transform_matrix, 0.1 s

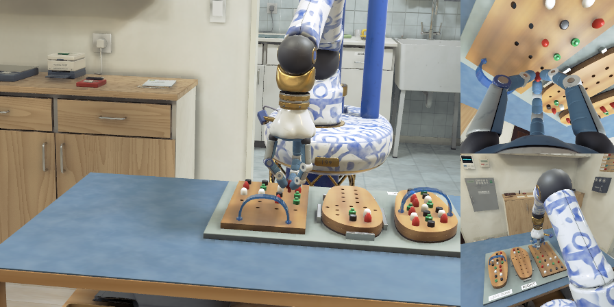R 575 -37 884, 1 0 -100, -28 96 -1, 9, tips 0 -12 146, 12 7 146, -10 6 146. Base. Camera 1938 19 1269, -96 -13 -24, -14 99 3
matrix: -0.960 -0.281 0.006 0.575 -0.281 0.960 -0.004 -0.037 -0.005 -0.005 -1.000 0.884; gripper: 0.009; thumb: 0.000 -0.012 0.146; index: 0.012 0.007 0.146; middle: -0.010 0.006 0.146
base: 0.000 0.000 0.000

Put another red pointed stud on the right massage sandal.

matrix: -0.938 -0.348 0.007 0.596 -0.348 0.938 -0.003 0.014 -0.005 -0.005 -1.000 0.884; gripper: 0.000; thumb: 0.000 -0.006 0.143; index: 0.003 0.002 0.142; middle: -0.004 0.002 0.142
